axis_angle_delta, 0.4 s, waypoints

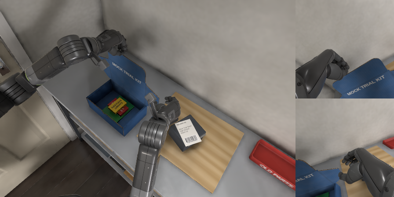R 692 -99 233, 40 68 -61, 86 -50 0, 32, tips 15 23 124, 21 70 126, 4 70 126, -13 71 122, -27 73 109. L 711 119 343, 50 0 -86, -86 1 -50, 0, tips 13 -43 123, 21 -51 126, 4 -51 126, -12 -51 122, -28 -53 109. Base. Camera 311 -314 856, 46 35 -81, 65 -76 4

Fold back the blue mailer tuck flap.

right position: 0.0 0.0 0.0; thumb: 0.0 0.0 0.0; index: 0.0 0.0 0.0; middle: 0.0 0.0 0.0; ring: 0.0 0.0 0.0; little: 0.0 0.0 0.0
left position: -1.2 0.1 -2.0; rotation: 0.00 0.27 0.96 0.5; thumb: 0.1 -0.2 -0.1; index: 0.0 0.2 -0.1; middle: 0.0 0.1 -0.1; ring: 0.0 0.1 0.0; little: 0.0 -0.1 0.0
base: 0.0 0.0 0.0
